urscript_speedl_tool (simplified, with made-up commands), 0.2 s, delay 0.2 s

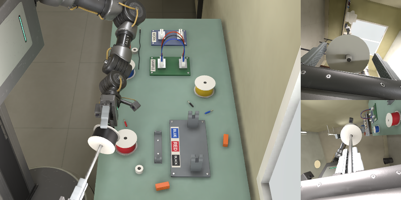R -194 1080 660, 30 -6 95, 2 100 5, 10. L -137 1066 826, -5 7 -100, -2 -100 -7, 110. Base. Camera 1358, 0 74 67, 100 0 0

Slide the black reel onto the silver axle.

right: speedl(in_tool([0.000, 0.000, 0.000, 0.00, 0.00, 0.00]), a=5)
right: rq_move(254)
left: speedl(in_tool([0.096, -0.002, -0.130, 0.25, -0.22, 0.31]), a=5)
left: rq_move(93)
set_base([0.000, 0.000, 0.00])
